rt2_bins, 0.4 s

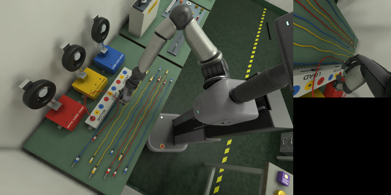R 506 -81 128, 65 -9 -75, -16 95 -26, 11, tips 14 23 91, 14 56 92, 5 37 62, -8 34 55. Base. Camera 474 205 891, -15 -36 -92, -99 -2 17

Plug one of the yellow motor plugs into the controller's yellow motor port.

0 76 83 125 105 174 151 218 128 128 128 128 128 128 128 128 128 128 128 128 128 128 128
